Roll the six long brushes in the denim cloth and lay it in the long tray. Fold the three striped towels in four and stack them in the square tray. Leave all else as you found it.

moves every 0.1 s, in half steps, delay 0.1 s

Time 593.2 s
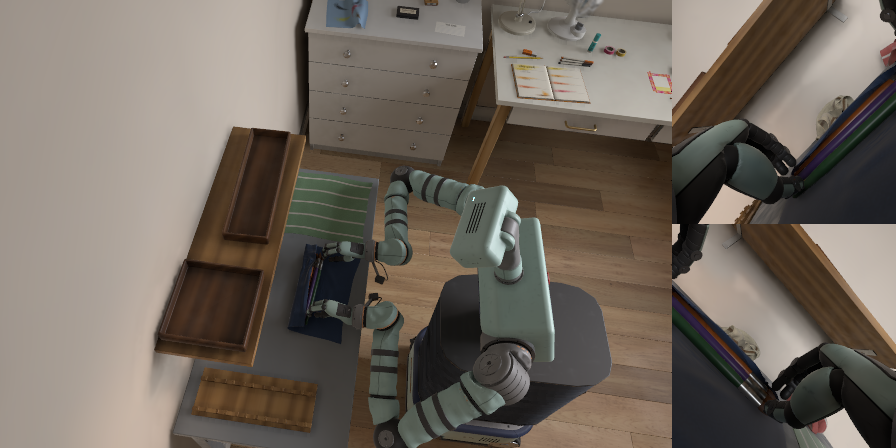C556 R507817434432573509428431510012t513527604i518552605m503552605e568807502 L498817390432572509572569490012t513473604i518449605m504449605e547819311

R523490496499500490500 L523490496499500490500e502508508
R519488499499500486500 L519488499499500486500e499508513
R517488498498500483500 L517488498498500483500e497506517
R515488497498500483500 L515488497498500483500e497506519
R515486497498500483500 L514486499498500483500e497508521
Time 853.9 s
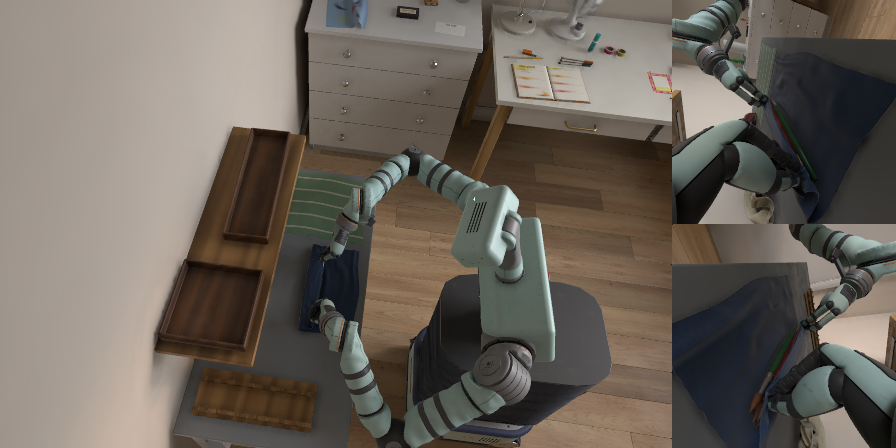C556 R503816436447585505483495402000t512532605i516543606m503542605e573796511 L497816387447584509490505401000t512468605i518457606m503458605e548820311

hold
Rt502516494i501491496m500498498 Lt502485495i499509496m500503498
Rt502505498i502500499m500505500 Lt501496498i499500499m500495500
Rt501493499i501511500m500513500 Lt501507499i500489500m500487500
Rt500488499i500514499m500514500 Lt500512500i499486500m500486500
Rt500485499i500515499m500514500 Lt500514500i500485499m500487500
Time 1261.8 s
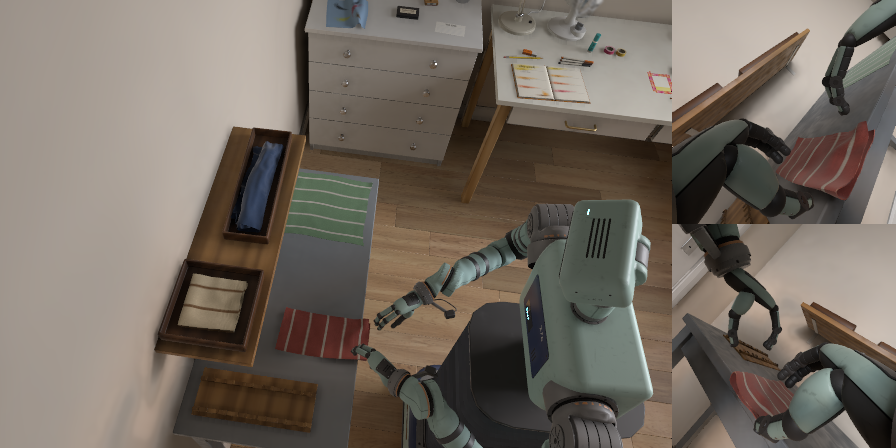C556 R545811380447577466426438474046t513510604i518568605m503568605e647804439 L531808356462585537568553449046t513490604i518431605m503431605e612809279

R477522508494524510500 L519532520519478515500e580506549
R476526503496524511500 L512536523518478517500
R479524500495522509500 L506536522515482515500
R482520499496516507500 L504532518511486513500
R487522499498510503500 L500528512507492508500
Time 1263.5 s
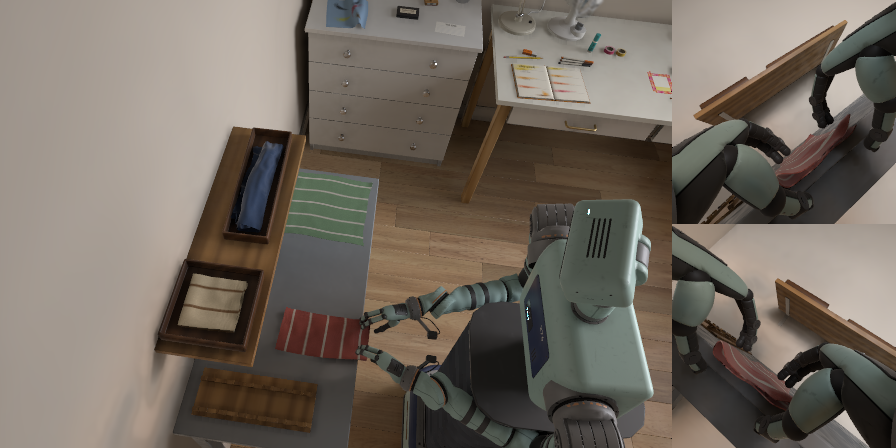C556 R536822382431568476431428498046t513510604i518568605m503568605e653808413 L533822363440568542566572478046t513490604i518431605m503431605e635809299

R500496500 L498496499
R495498502 L496498500
R490498501 L491500500
R488498500 L488498500
R489498499 L490498501e486502497
R491498500 L491498500e486502497
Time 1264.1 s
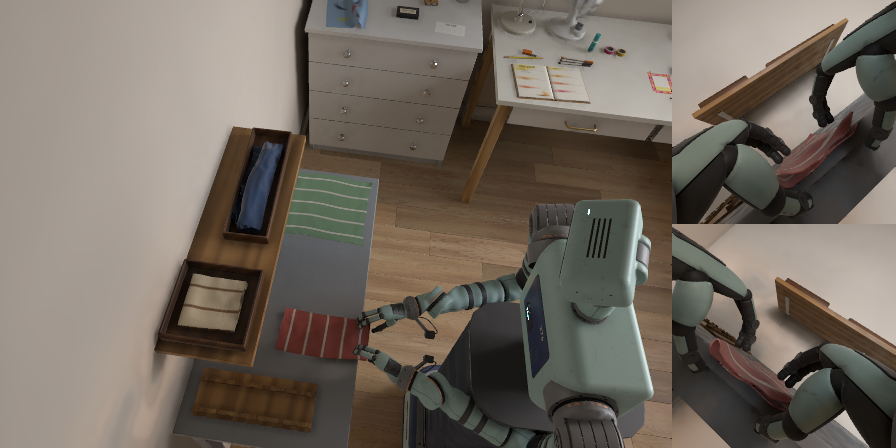C556 R534822383431568476431428498046t513510604i518568605m503568605e651809413 L531823363440568542566572478046t513490604i518431605m503431605e633809299

R492498502 L491498500e488502498
R490498501 L491498500e488502500
R490498501 L490496501e488502500
R490498501 L490496501e487502499
R490496501 L490496501e488502498
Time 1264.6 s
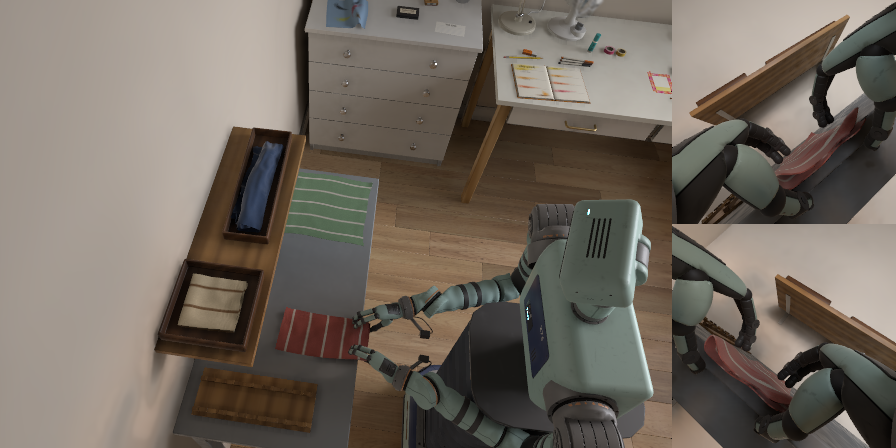C556 R531823383431568476431428498046t513510604i518568605m503568605e648809414 L528823363440568542566572478046t513490604i518431605m503431605e630809299

R491494500 L492496502e488500498
R495492502 L495492502e490500497
R497488501 L496488500e491500495
R498486499 L498486499e491502495
R498486499 L498486499e492502493
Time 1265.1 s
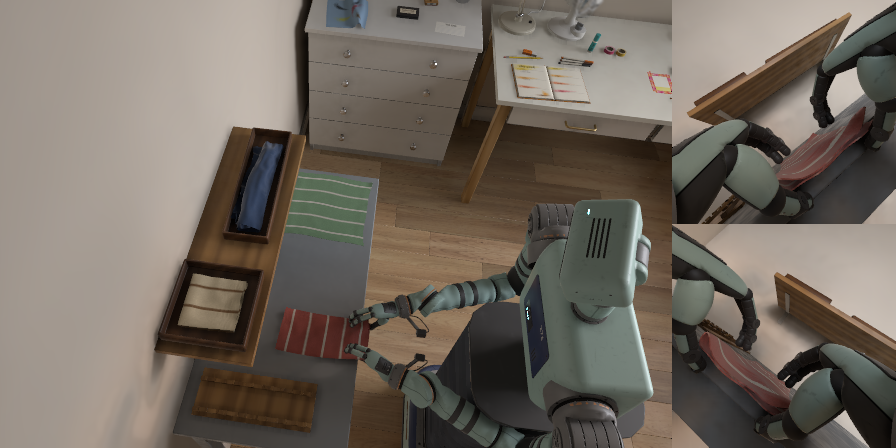C556 R528822384431568476430428498046t513510604i518568605m503568605e645809414 L525822364440568542566572478046t513490604i518431605m503431605e627810298

R498488499 L498488499e493502496
R500486500 L500486500e495500497
R502486501 L503486499e497500496
R503488499 L503488499e499500497
Le498500499
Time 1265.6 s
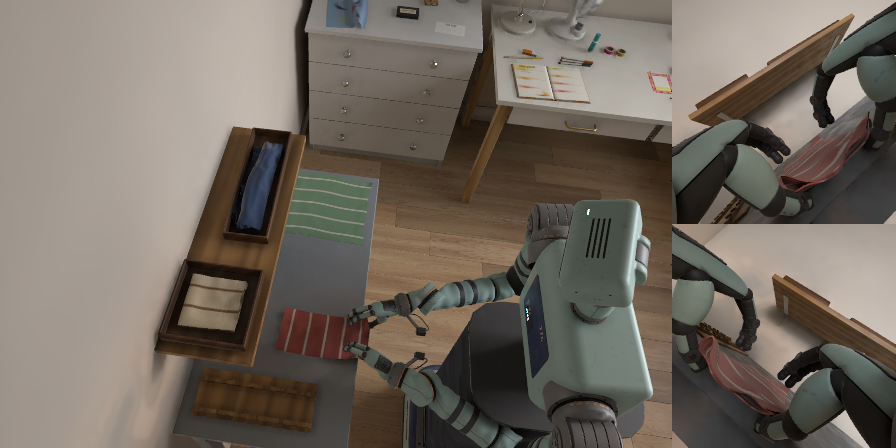C556 R528819384431568476430428498046t513510604i518568605m503568605e645810414 L525819364440568542566572478046t513490604i518431605m503431605e625810296

hold
hold
Rt500505500i500496500m500496500 Lt500495500i500504500m500504500
Rt500506500i500495500m500495500 Lt500494500i500505500m500505500
Ri500495500m500495500 Li500505500m500505500
Rt500505500i500495500m500495500 Lt500496500i500505500m500505500
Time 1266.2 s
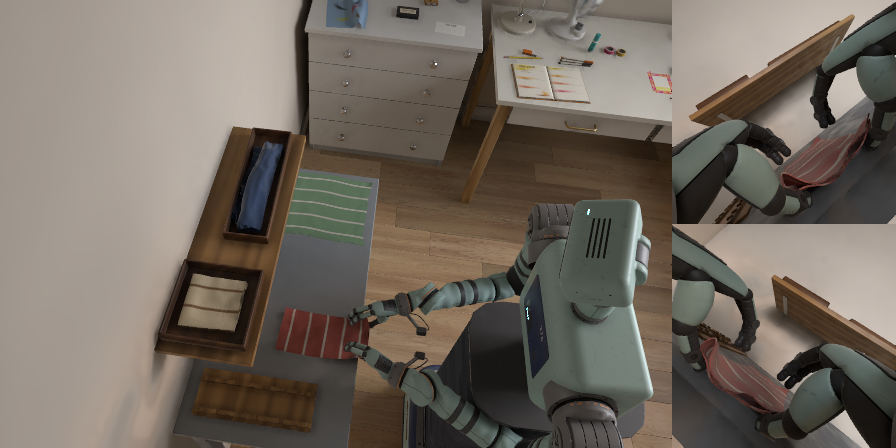C556 R528818384431568476430428498040t513513604i518566605m503566605e645810414 L525818364440568541566572478041t513487604i518434605m503434605e625810296

Ri500495500m500495500 Lt500496500i500505500m500505500
Rt499504500i500495500m500495500 Lt500501500i500505500m500505500
Rt499499500i500495500m500495500 Li500505500m500505500
Ri500495500m500495500 Li500505500m500505500
Ri500495500m500495500 Li500505500m500505500
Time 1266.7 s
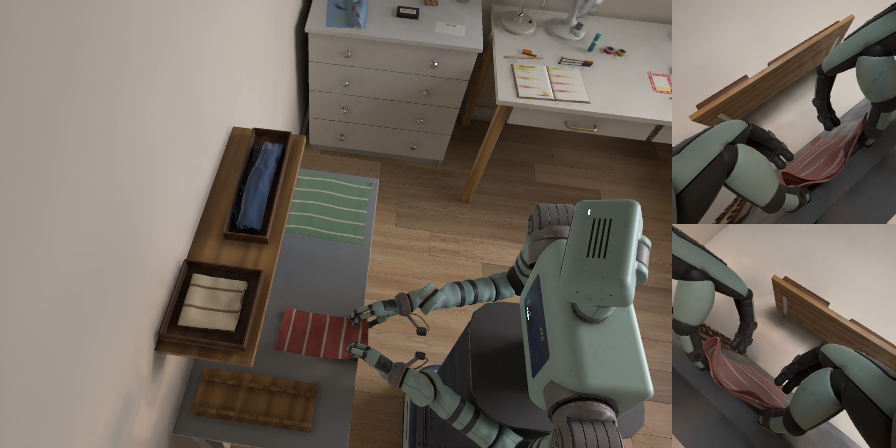C556 R528818383431568476430428498029t513517605i518558605m503558605e645810414 L525818364440568541566572478032t513485605i518441605m504441605e625810296

Ri500495500m500495500 Li500505500m500505500
Ri500495500m500495500 Li500505500m500505500
Ri500495500m500495500 Li500506500m500505500
Ri500494500m500495500 Li500506500m500505500
Ri500494500m500495500 Li500506500m500505500
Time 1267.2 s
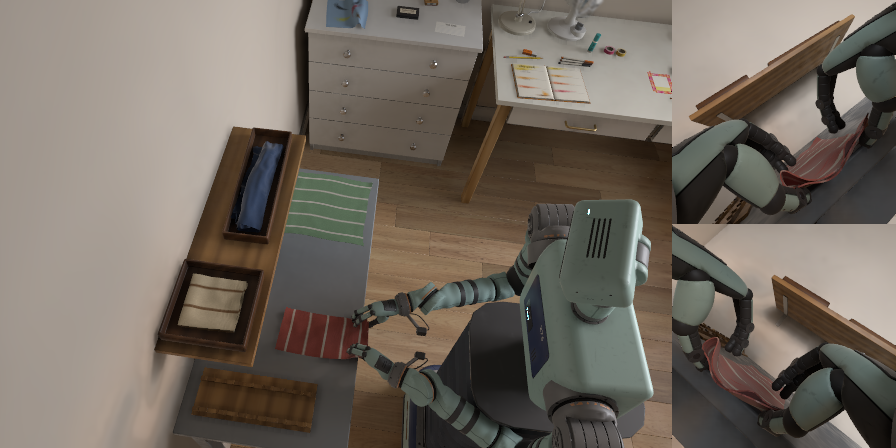C556 R528818383431568476430428498023t513516605i517551606m503551605e645810414 L525818364440568541566572478025t513486604i518449606m504449605e625810296

Ri500494500m500495500 Li500506500m500505500
Ri500494500m500495500 Li500506500m500505500
Ri500494499m500495500 Li500506499m500505500
Ri500494499m500494500 Li500506498m500505500
Ri500495499m500494500 Li500505498m500505500
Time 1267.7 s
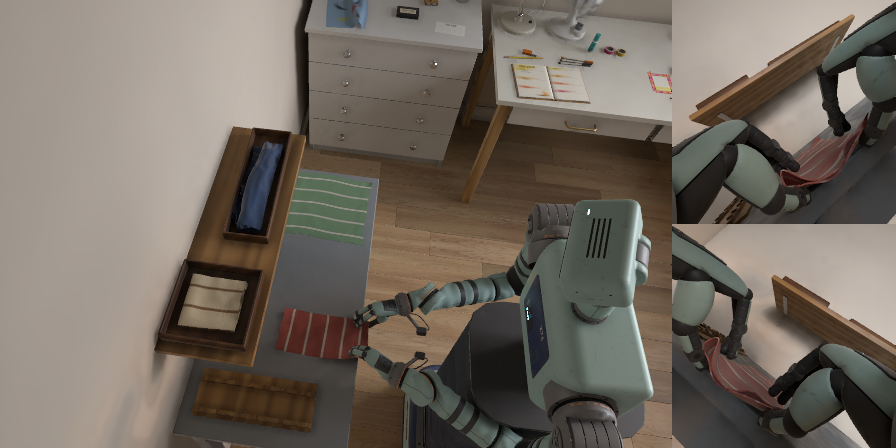C556 R528818383431568476430428498015t513516605i518543606m503544606e645810414 L525818364440568541566572478017t513486604i518457606m504456606e625810296

Rt500506499i500498499m500499499 Lt500495500i499500500m500501500
Rt501513498i499496498m500498498 Lt500489499i499502500m500502499
Rt501518496i499493497m500497497 Lt500487498i499504499m500502498
Rt500511498i500497499m500499499 Lt500489498
Rt500509499m500499500 Lt500489498i500504498m500503499
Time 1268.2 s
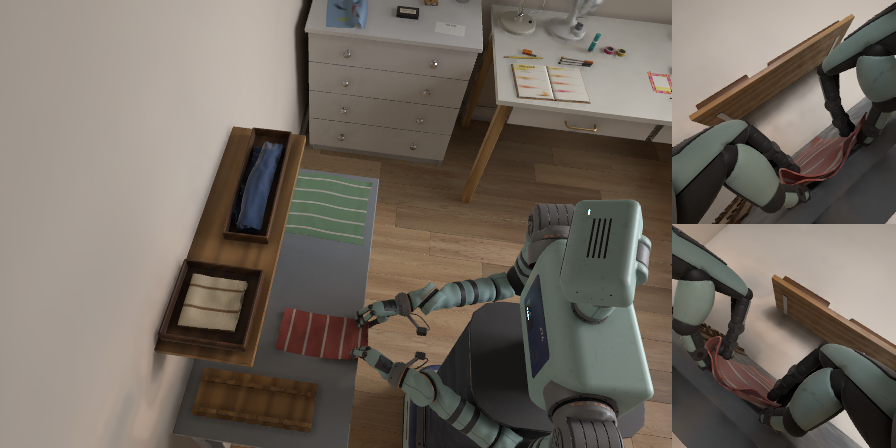C556 R528819384431568476430428498006t513519604i517536603m503539604e645810414 L525819364440568541566572478009t513483605i517462604m504460605e625810296

Rt500507499i500498499m500499500
Lt500494499i500502499
Rt500507499m501497500
hold
Rt500508499 Lm500502499
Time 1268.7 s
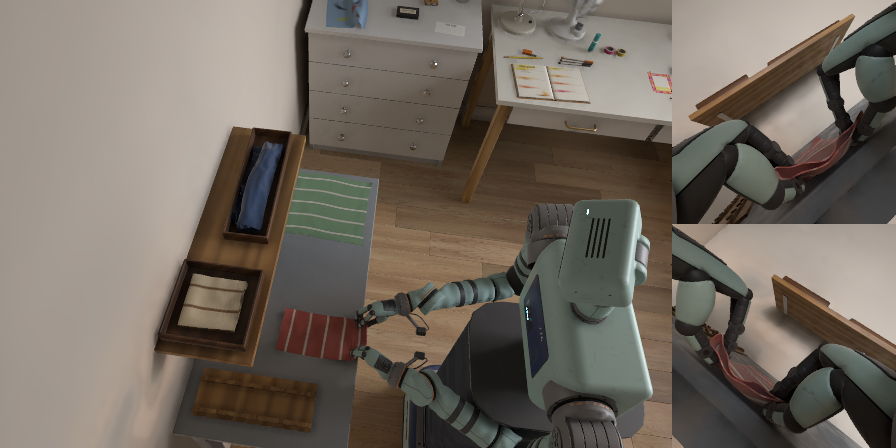C556 R528818384431568476430428498001t513524604i518536603m503538604e645810414 L525818364440568541566572478001t514476604i517464603m503462604e625810296

R503498499m500497499 L503498499
R503498499 L503498499t500494499
Rt500509498 L504498500
R505496498
L504496497m501502500
L504496497
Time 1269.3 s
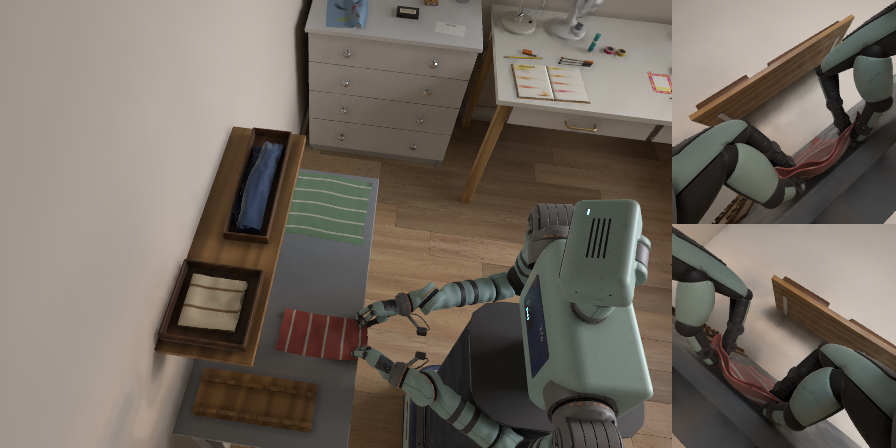C556 R528818383431568476430428498000t513524605i518536603m503538605e645809414 L525819364440568541566572478000t514476604i517464603m503462604e626810296

R503498499
L504496500
R503498499
hold
L503498499
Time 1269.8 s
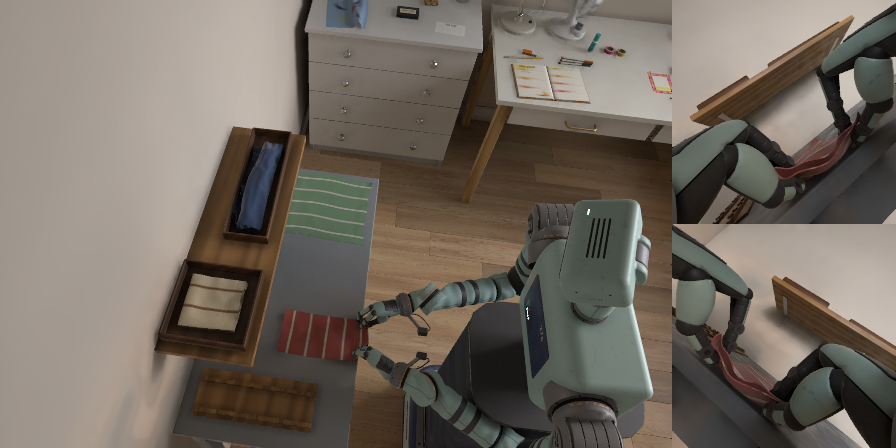C556 R529819383431568476430428498000t513524605i518536603m503538605e645809414 L526818364440568541566572478000t514476604i517464603m504463605e626810296

R503496499
hold
R503498499
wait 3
R498486499501500498500 L498486499499500497500
R496472500500500496500 L496472500
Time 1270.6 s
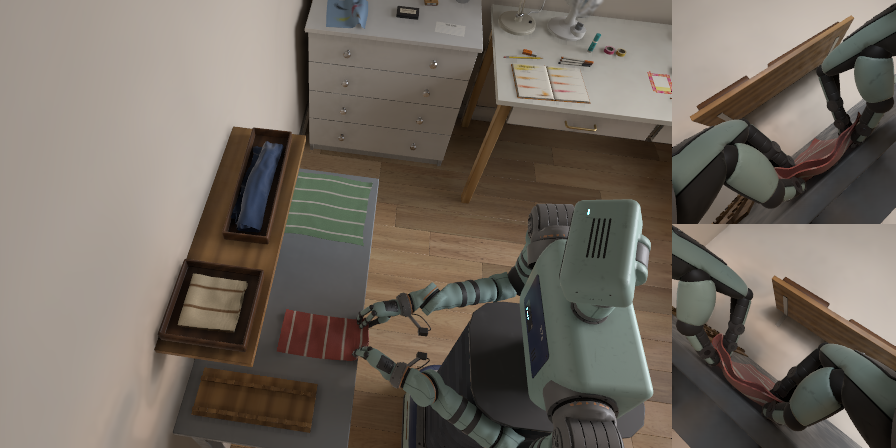C556 R529818383431568476430428498000t513524605i518536603m503538605e646809414 L526818363440568541566572478000t514476604i517464603m504463605e626810296

R495460502501500494500 L494462499498500495500
R493452501501500494500 L492452498498498492500
R491448500500500491500 L490446497498500492500
R491446500500500488500e460502519 L492446498497500489500e451498485
R491446500501500487500e450500529 L490446497496500486500e442496484
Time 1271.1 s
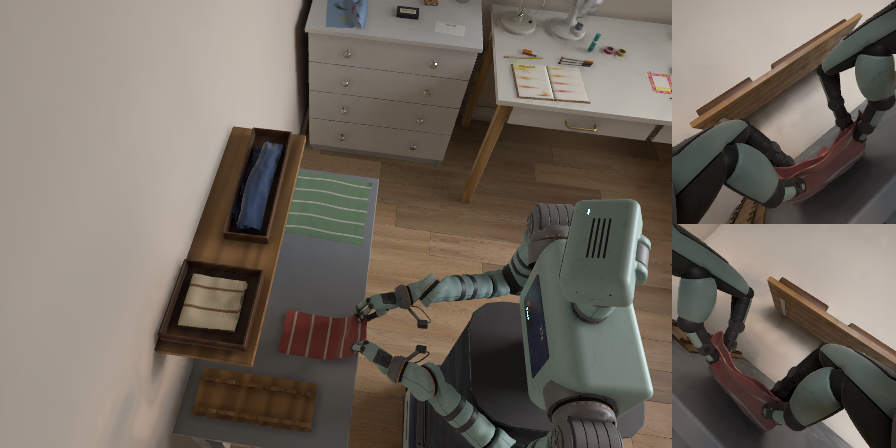C556 R527807384436573477425434497000t513524605i518536603m503538606e641810415 L524807363445573540571567477000t514476604i517464603m504463605e619810294

R490446497500500484500e443498525 L490446497495500484500e439494491
R491446495501500482500e436494520 L491446495494500483500e436490496
R493446496501500482500e431492517 L491446495494500483500e436486501
R493446496501500482500e428488515 L491446495495500484500e434484507
R493446496503500483500e423484510 L494446494495500484500e437482511
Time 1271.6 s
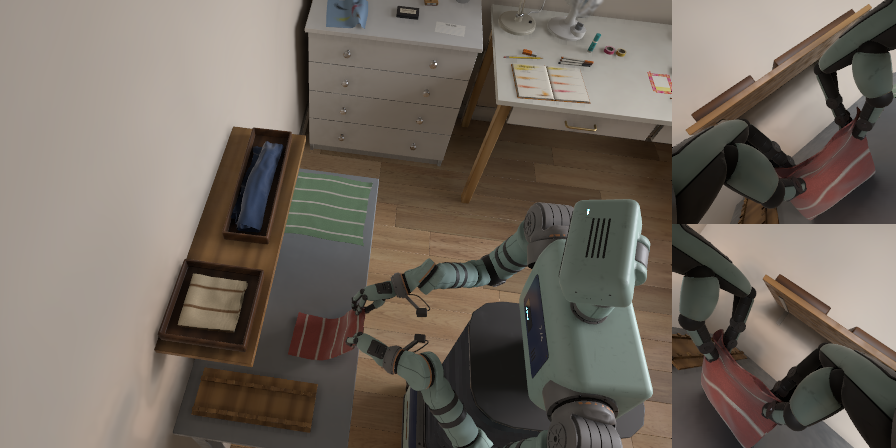C556 R524793383448582476416446497000t513524605i518536603m503538605e625809422 L521794362457583536580553474000t514476604i517464603m504463605e603808292

R494446494503500483500e422480505 L495446493494500483500e438478516
R497446494502500480500e422476500 L497446494494500483500e439474519
R499446493502500480500e424472497 L499446493494500483500e442472523
R502446492501500482500e426470493 L503446490494500483500e443470525
R505446491501500482500e426466489 L503446490494500483500e446468527
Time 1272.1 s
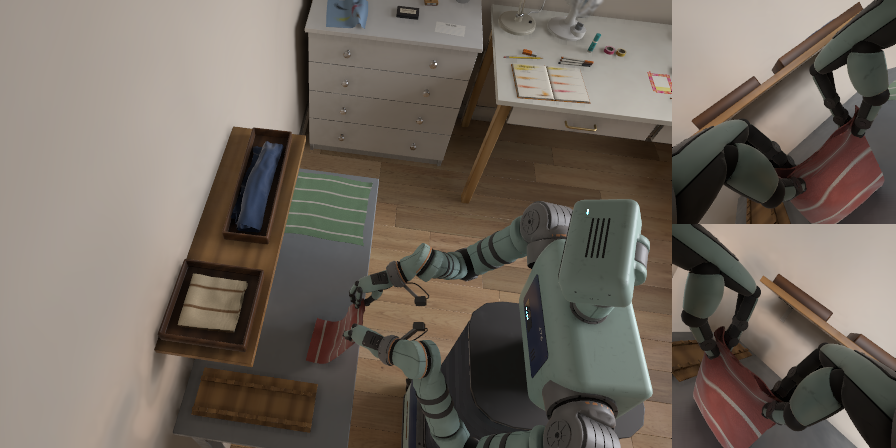C556 R523780381463590477408462496000t513524605i518536603m503538605e604803423 L520780360471590532588538471000t514476604i517464603m504463605e586802297

R505448491502500480500e429462484 L505448491494498483500e449466531
R506448490502500480500e431458480 L508448490492498482500e453462536
R510448490502500480500e437458477 L510448487492500482500e458462539
R517452489502500480500e445458476 L518452487494500483500e468466542
R526458487503500483500e451460485 L526458487494500483500e479472546
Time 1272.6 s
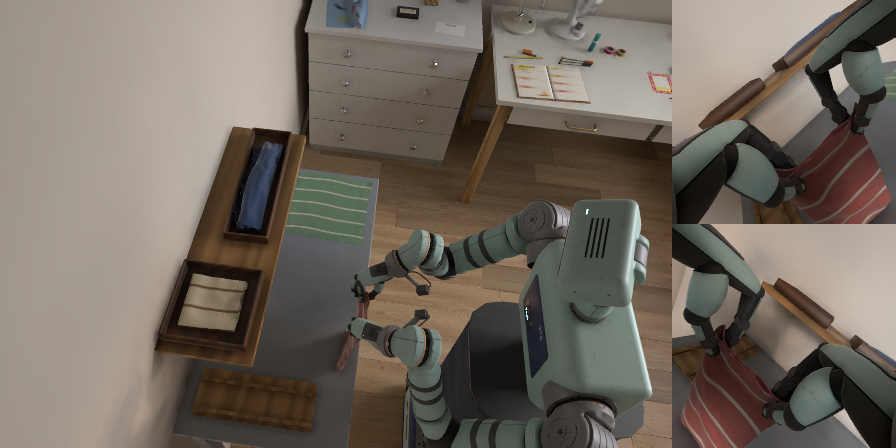C556 R525766378480595478402479496000t513524605i518536603m503538605e586793418 L522766358487596526593521470000t514476604i518464603m504463605e573792306

R536464485502500485500e457460511 L535464487496500486500e481476531
R539472487501500489500e460450551 L538470489496500491500t499493499i499504499m500502499e439458437
R535480490500500491500t500510497i499496498e466446570 L535480490495500493500e420444389
R527488492500500491500t500512497i499495498m500496498e475452562 L527492485496500491500t500491498i499505498m500503498
R516496495t501514496i499494497e488472534 L517496489t500489497i499505498
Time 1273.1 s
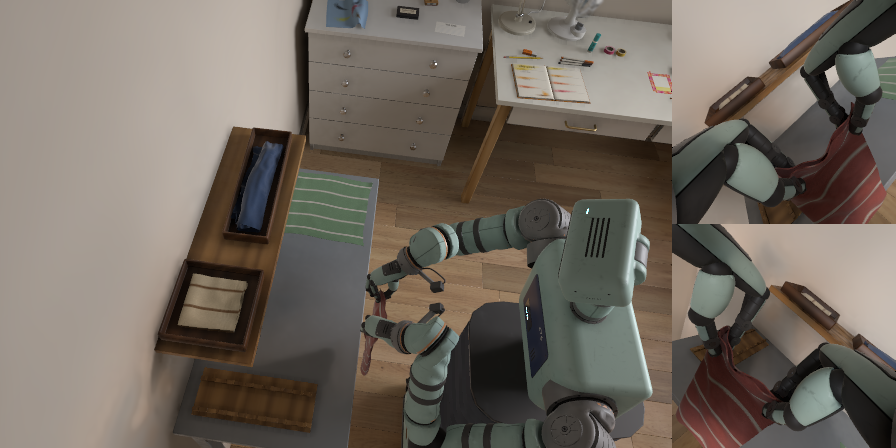C556 R534759375491597479401490496000t513524605i517536603m503538605e574780425 L531759355496597523595511470000t514476605i517464603m504463605e561782300

Rt501515495i499493496m501495497e497492510 Lt500487496i499506497m500504498
Rt501513496i499494497m501496498 Lt500489496i500505497m500503498
R503496502t500508498i499497498m501498498 Lt500493498i500503499m500502499
hold
hold
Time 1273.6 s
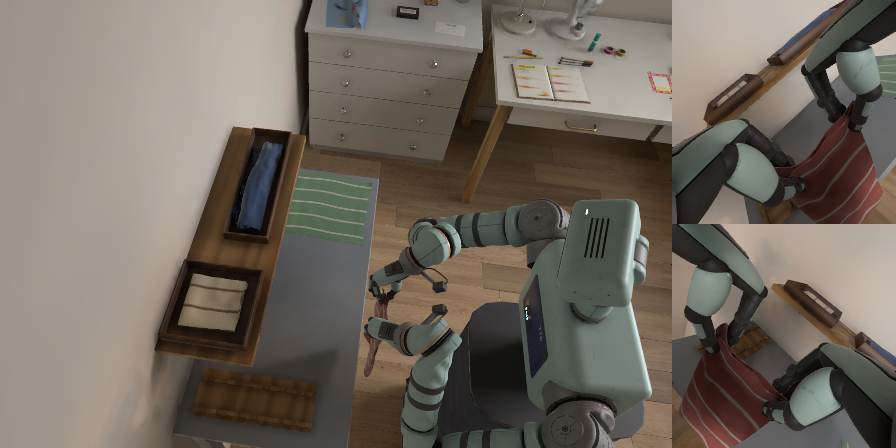C556 R535759375492597479400491496000t514525604i519537604m503538605e572776430 L532759354498597523595509469000t514475604i517463603m504463605e557778294

hold
hold
hold
hold
hold
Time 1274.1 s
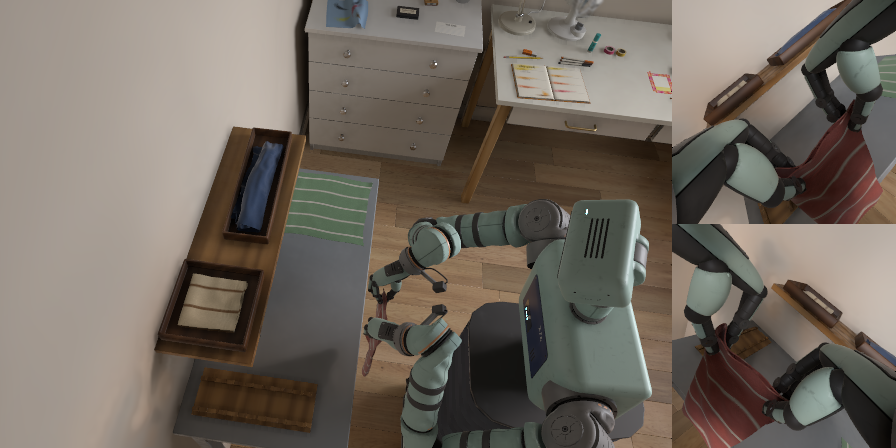C556 R535759375492597479400491496000t514526604i519538604m503538605e572776430 L532759354498597523595509469000t514476604i517464603m504463605e557778294

hold
hold
hold
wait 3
R503508499 L503508499
R503522499 L504522497e528534516
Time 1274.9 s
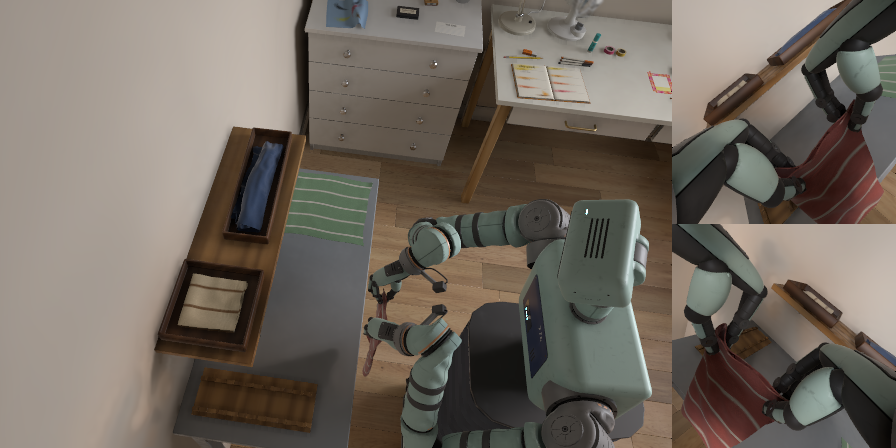C556 R535759375492597479400491496000t514526604i519538604m503538605e572776430 L532759354498597523595509469000t514476604i517464603m504463605e557778294

R504532500e530544480 L505532498e536540513
R504536500e534540489 L504536497e540540511
R504538500e535538494 L503538499e536534497
R503540499e535532503 L502540501e525524480
R496540500 L496538500499500502500e517516466
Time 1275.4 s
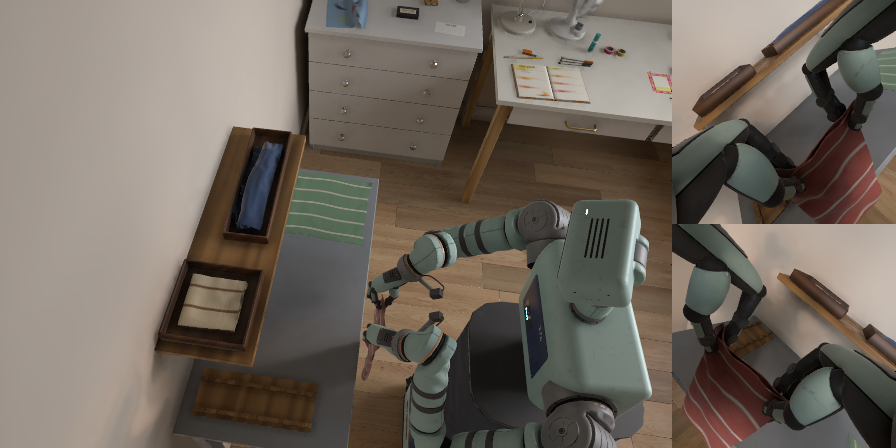C556 R535769375492597479400491496000t514526604i519538604m503538605e580786427 L532769354499597523595509469000t514475604i517464603m504463605e566788296

R487536502501500503500 L489536499501500503500e515514469
R480528503501500507500 L478528502502500505500e514512476
R470520504499500511500 L469520503504500509500t500491498i500504498
R465512506499500513500t500509498i498494498m501496499 L466512504505500512500t500489497i500505497m500503498
R464510507500500512500t500511497i498493497m501496498 L463510505503500511500t500488497i500506497e506504490
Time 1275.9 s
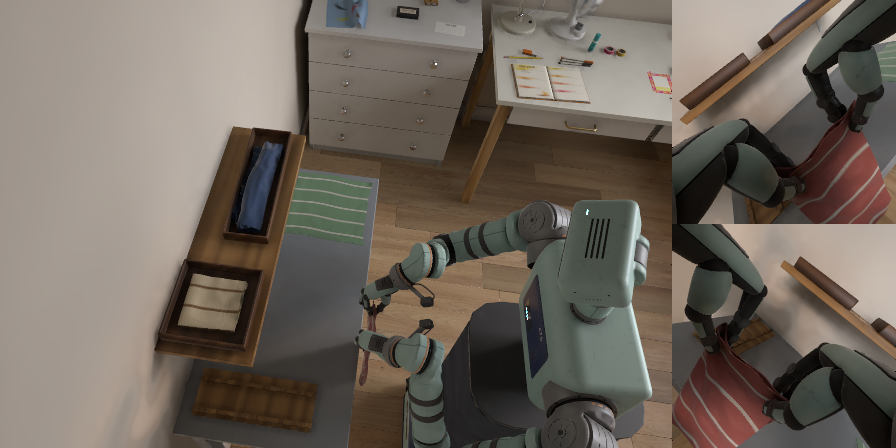C556 R530778375488597479401487496000t514526604i519538604m503538605e587792428 L527778354494597524594513469000t514475604i517464603m504463605e570791288

R462510506499500511500t500512497i498492497m501495498 L461510504503500511500t500487496i499508497m500504498e506504494
R462512506499500511500t500514495i498492496m500495497 L463512505503500511500t500485495i498509496e501500487
R465514506499500511500t500516495i497491496 L466514504503500511500t500484495m501505497
R465516506500500509500t500517494m500494496 L464516503504500509500
R465516506500500509500 L464516503502500508500
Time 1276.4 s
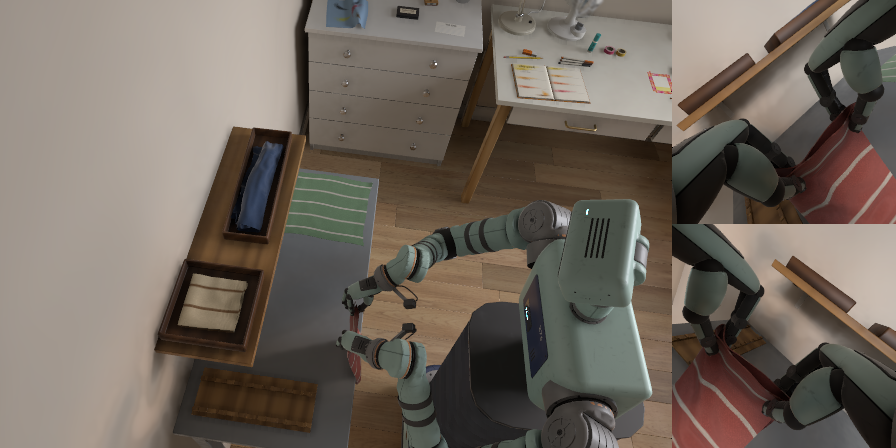C556 R519782377479595478403477496000t514526604i519537604m503538605e589791433 L516782356485595526593523470000t514475604i518464603m503463605e571792285

R465516506500500509500i498490495 L466516504502500508500
R467518507500500509500 L466516504503500506500
R468518505499500506500 L466518504503500506500
R468520505 L466522504
R468524505 L469524503
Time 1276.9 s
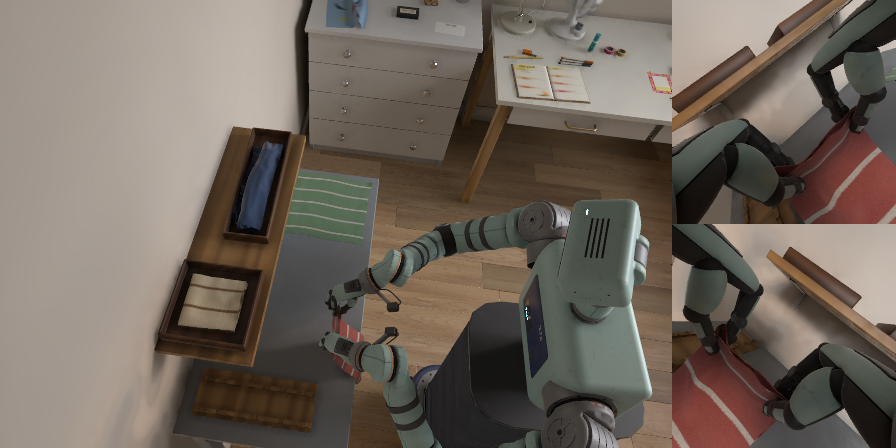C556 R509788379472593478405470496000t514526604i518538604m502537605e589791435 L506788358479593528591530470000t514475604i518464603m503464605e570791283

R470526504 L470524504499500497500
R473526503499502497500 L471526502
R472526505 L473528503499498497500
R470526504499500497500 L473528503499498497500
R470528504500500496500 L470526504499500497500
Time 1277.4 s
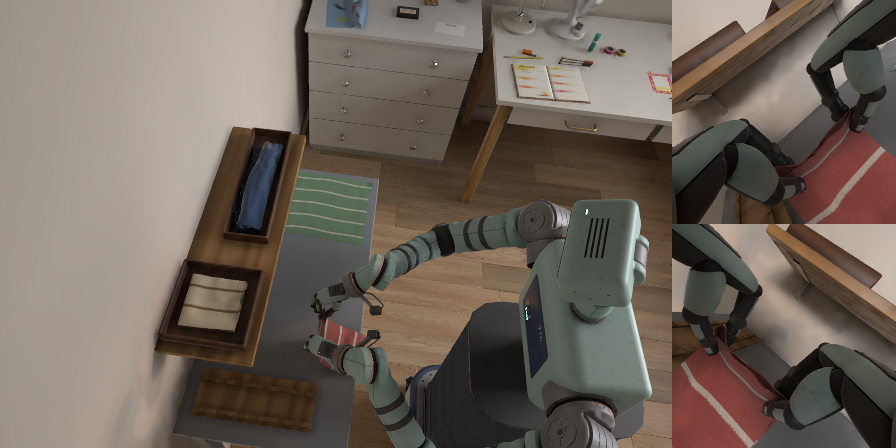C556 R500796380473594478404471497000t514526604i518538604m502537605e587789435 L497796359480594528591528470000t514475604i518464603m503464605e568789284

R473528503 L470526504500500496500
R473526503499500497500 L471526502
R472526505499500497500 L471526502499500497500
R470526504502500497500 L473526503499500497500
R470526504502500497500 L472526505500500496500
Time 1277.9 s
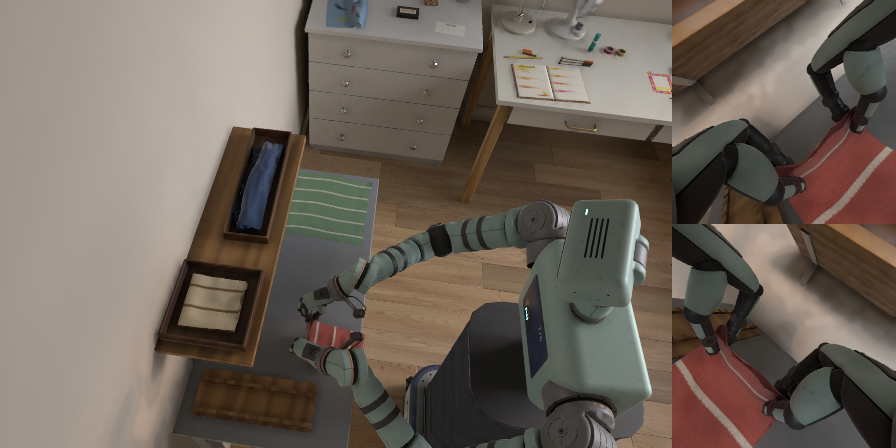C556 R491804381476595478403475497000t514526604i518538604m502537605e584787433 L488804360483595527592525470000t514475604i518464603m503464605e565787287

R472526505500500496500 L470526504498500495500
R472524505 L471526502
R476520503499500497500 L476520503499500497500
R483516502 L482514504
R492506502501500498500 L492506502
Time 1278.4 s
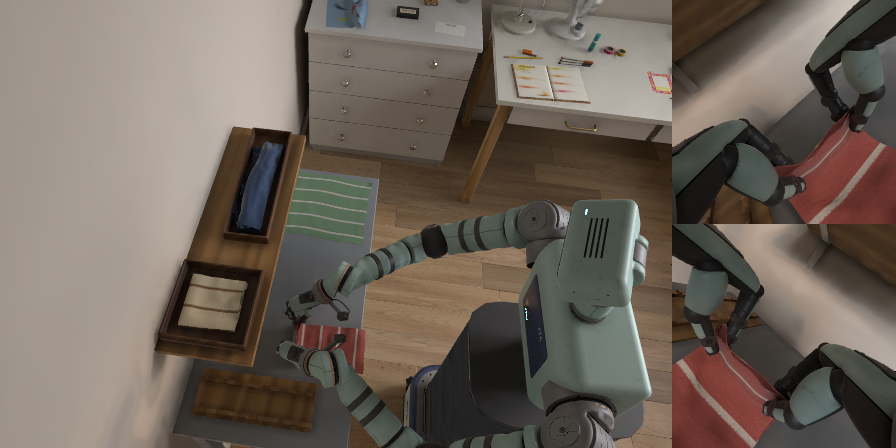C556 R483812382480596478402479496000t514526604i518538604m503537605e579784430 L480812361487596526593521470000t514475604i518464603m503464605e561783291

Rt500512497i499493497m501497499 Lt500489497i499505498m501502499
Rt500507498i499496498m501498499 L503496499t499493498i499503499m501501499
R503496499
hold
Rt500509498
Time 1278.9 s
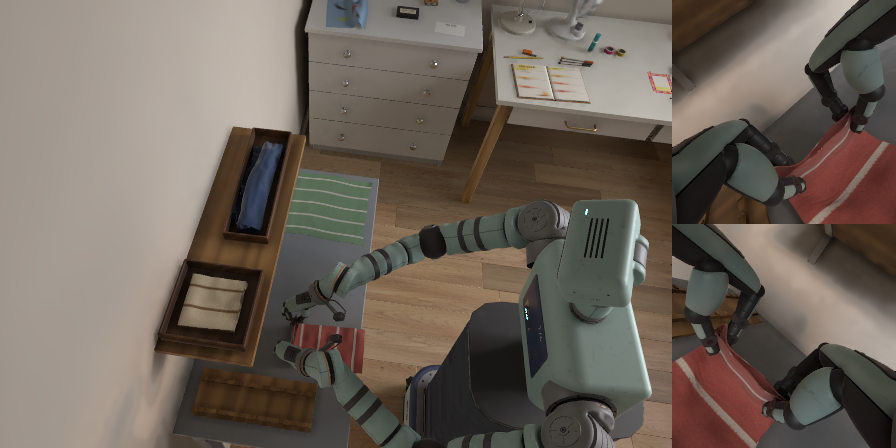C556 R482814382481596479402479496000t514525605i517537603m503537605e578783429 L479814361487596526593521470000t514475604i517463604m503463605e561782292

R503494499499500502500 L503494499
R507484499500500504500 L505484498501500503500
R512474500500500509500 L511472497502500508500
R516464500499500513500 L517464498505500512500
R522458498499500513500e513506518 L523460496504500514500
R526460498499500513500 L527460497504500514500t500491498i500505498m500503499
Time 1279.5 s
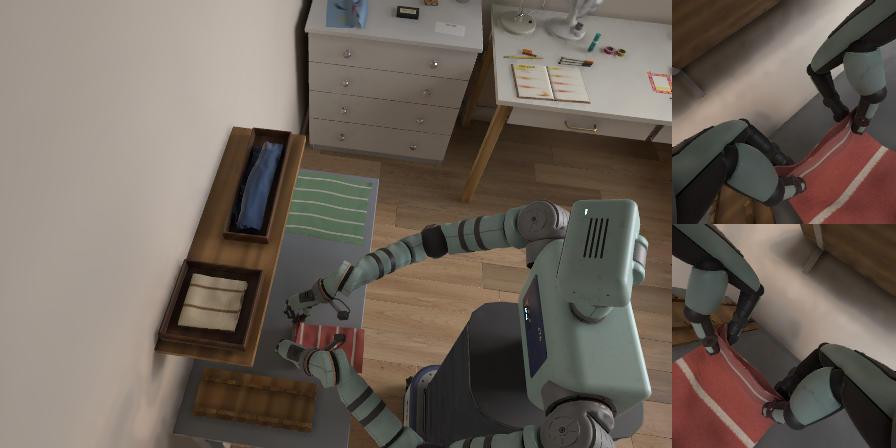C556 R483809382475594478404473496000t513525605i517537603m503537605e580785431 L480809361482594528592526470000t514475604i517463604m503463605e562784290

R530464499498498515500t500511497i500495498 L531464497504500514500t500489497i499506497
R536468497498498515500t500513496i500494497m501497498 L537468495504498514500t500488496i499507497m501504498e522518480
R541472495499498513500t500515496i499493497m501496498 L541472495506498515500t500486496
R544478495499498513500t500516495i498492496 L544478495504500514500t500485495i499509496m501504497
R544484495501500514500t500517495m501494497 L545484493504500514500t500484495
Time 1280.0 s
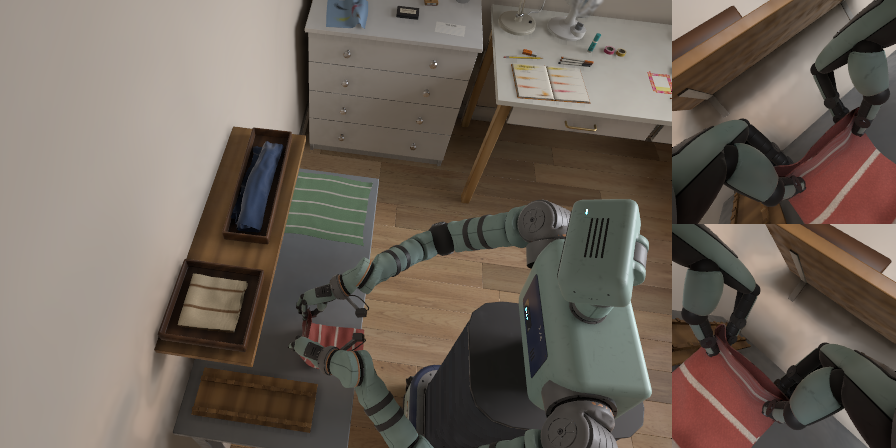C556 R491800381463590477408461496000t514525604i520537604m504538605e587789435 L489800360469590531588540473000t514475604i517463603m504463605e568790285

R544490495499500513500t500515496i497493497m500494497 L547490494504500514500
R547494494499498513500t500516495i498491496 L547494494504498514500i498508496
R547498494499498513500t500517494i498490495 L547498494504498514500m500505497
R546504496499498513500 L547502494505500512500t500486496i498506497m500504498
R546508496499498513500t501515495i499491496 L546508496505500512500t500488496
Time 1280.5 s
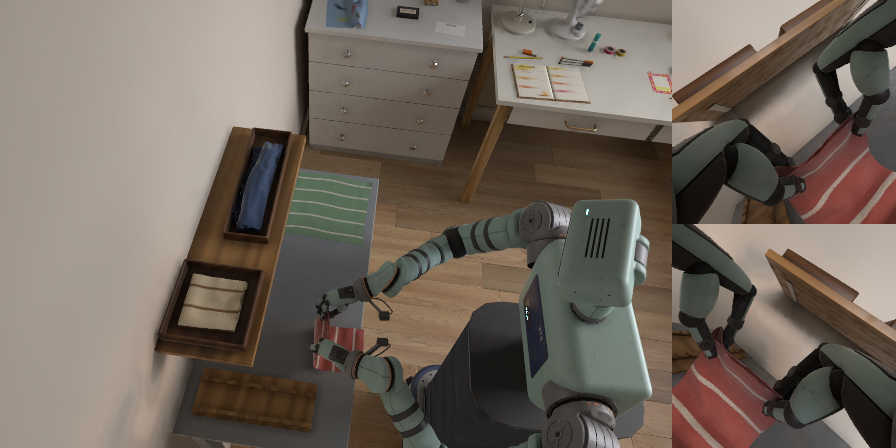C556 R503798380451584477414449495000t514526605i517538604m502537605e599796437 L501798359458584534582552475000t514475604i518464603m504463605e580798281

R546510496499500513500t500509497i499494497m501497498 L546512496503500511500t500489497i499505498m501503499e544522486
R544514495498500512500t500508498i499495498m501498499 L546516496503500511500t500491498i499504499m501502499e544518486
R542518494498498512500 L542518494502500513500t500492498i499502499e550518489
R540524495500498512500 L540522495504498514500i500503499e552518492
R537528495500498512500 L537528495505498512500e553518495
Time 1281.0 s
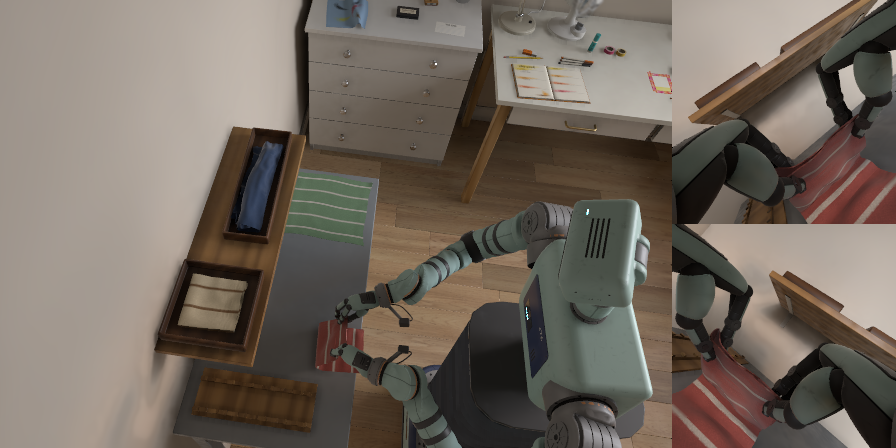C556 R515801379442577475421439495000t514526605i517538604m503537605e613802437 L513802357449578537576561477000t514475605i517464603m504463605e593804278

R534530496498500512500 L534530496503500511500
R531532497498500512500 L532532495503500511500
R530534496500498509500 L530534496503500511500
R525534496501498507500 L527534497502500508500
R520532497499500506500e536508481 L523532496502500505500
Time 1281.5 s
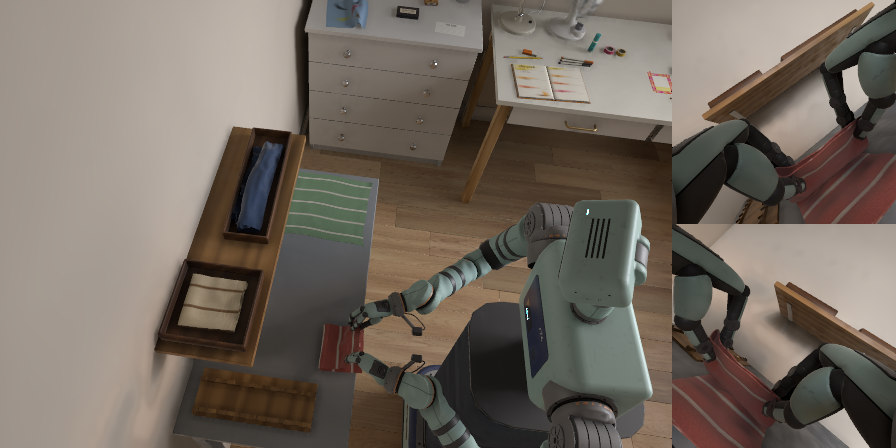C556 R523810378434571474428431495000t514526605i517538604m503538605e628807434 L521810356440570539569570480000t514475605i518464604m504463605e608808277

R515526497500500504500e529506482 L515526497
R510514499501500503500e516502488 L508514498
L503502499
hold
hold
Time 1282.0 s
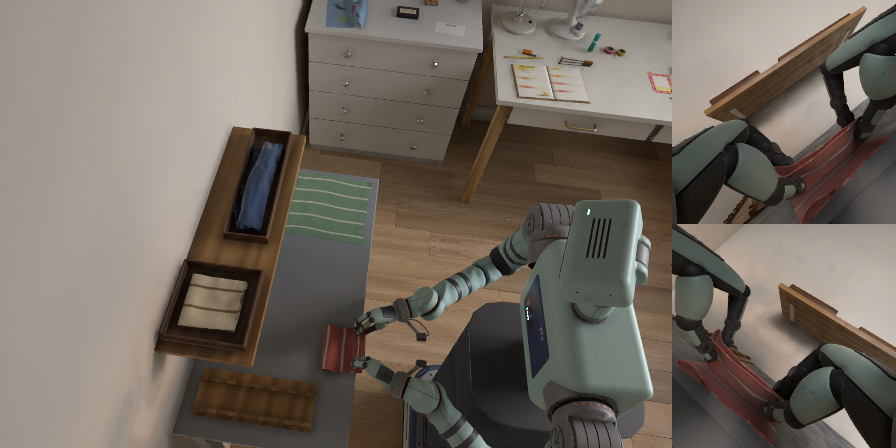C556 R527816377431568474431428495000t514526605i517538604m503538605e635808430 L525816356439568539567571481000t514475605i518464604m504463605e615809279

R500496500
hold
R500490500499500497500 L498490499
R497480501500502496500 L496480500499500497500
R493468501500502491500 L493468501498500492500
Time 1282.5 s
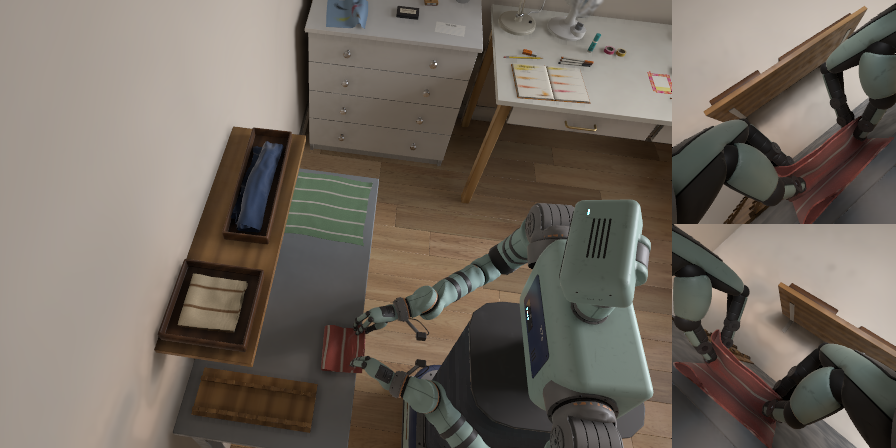C556 R526815377432569474430429495000t514526605i517538604m503538605e634808431 L524815356439569539568571481000t514475605i518463604m504463605e615809278

R491456500501502487500 L488456500496502486500
R489448499501502482500 L487448499495504484500
R489448499501504482500 L488446500494504483500e436484487
R493446501501504482500e447490505 L491446500494502483500e440484497
R496444500502502480500 L496446500495502481500
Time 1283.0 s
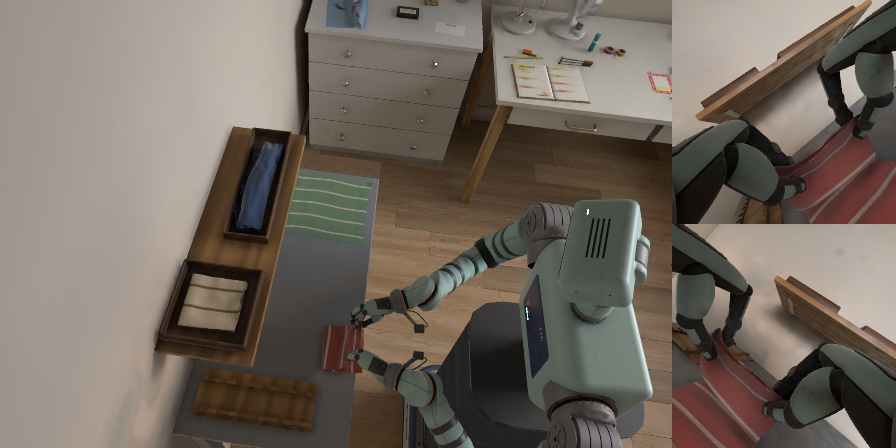C556 R523804377442578476420440497000t514525605i517538604m503538605e623805435 L521803356450578537576560476000t514475605i518463604m504463605e601806275

R498446499502500480500 L497444501495502481500
R501446498502500480500 L500444500495500481500
R504444497501500478500 L503446499493500480500
R504446497501500478500 L504446497493500480500
R505446498503500479500 L505446498493500480500e454482538
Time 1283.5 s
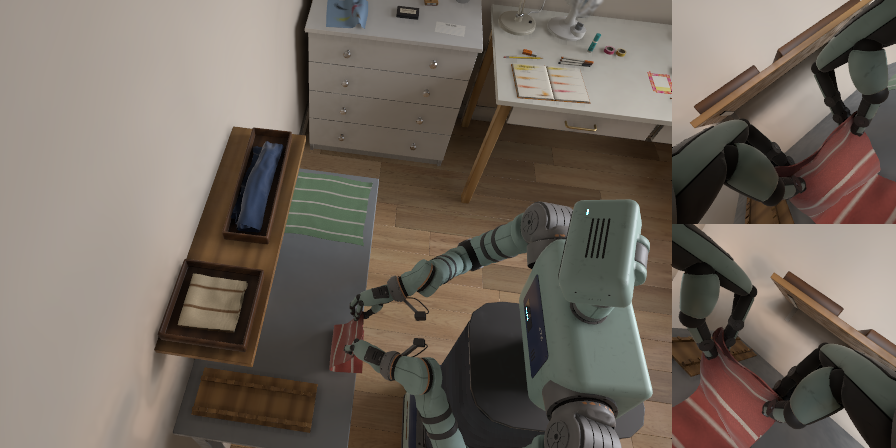C556 R524790377459588477410457497000t514525605i517538604m503538605e609803431 L521790356466588533586544472000t514475605i518463604m504463605e589803281

R508446498503500479500e442482464 L508448498494500478500e444472531
R511448497500502479500e441476474 L513446498493500480500e444468526
R515450497502502480500e442472481 L515448497494500483500e447468526
R521452496503500483500e445472483 L521452496494500483500e453468522
R525454496502500485500e452472483 L525456496494500483500e457468520
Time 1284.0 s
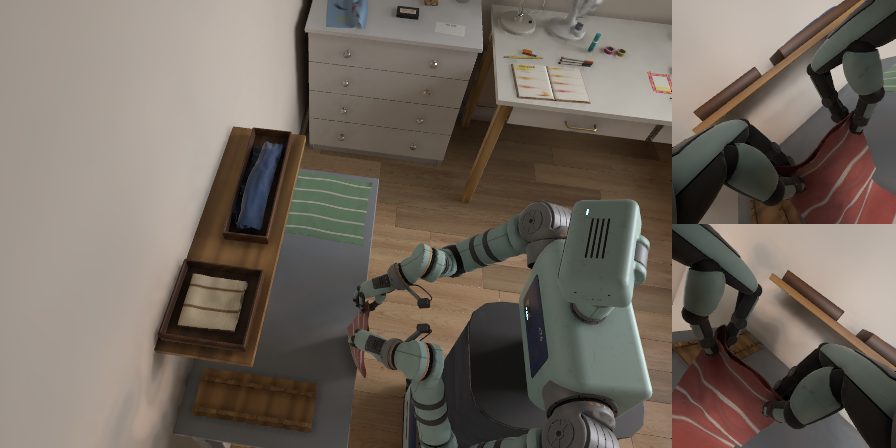C556 R527776376476595478403475497000t514525605i517538604m503538605e594798423 L524776355483594528592526470000t514475604i518463604m504463605e576796290

R530454496500500484500e455472482 L530456496494500485500i499504498e459466516
R532458495502500485500e456468485 L531456494495500488500e457464511
R528462495502500488500t500509497m501497498e459466500 L528460495495500488500e457460499
R520468497501500489500t500511497i500494497e462462520 L521470496497500489500t500490497i499505497m500503498e460460489
R513478501t500508498i500495498e473470524 L514480499497500494500t500489497i499506497e474470490
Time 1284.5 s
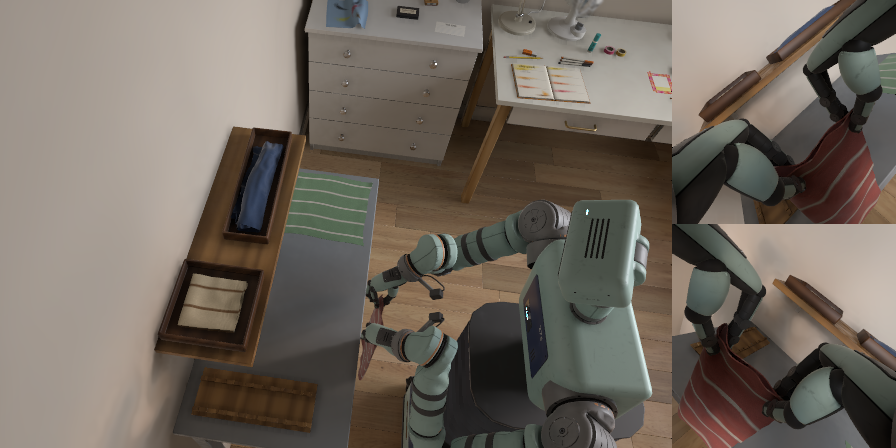C556 R534766375488597479401487496000t514525605i517538604m503537605e582790419 L531766354494597524594513470000t514475604i517463604m504463605e564786293

R507490499500500496500e489486512 L507490499t499493498i500504498m500502499
Ri498496498e497496501
hold
hold
hold
